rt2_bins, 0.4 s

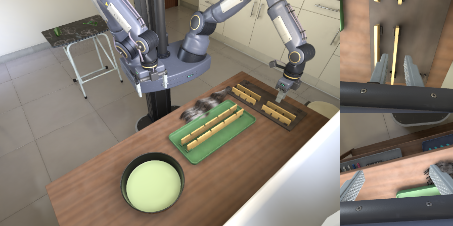R 279 -199 163, 0 0 -100, 0 100 0, 110. L 551 314 92, 0 0 -100, -21 98 0, 26. Base. Camera 946 -443 748, -62 30 -72, 47 88 -4

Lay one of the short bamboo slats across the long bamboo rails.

0 128 128 128 128 128 128 0 133 129 123 128 128 129 194 128 128 128
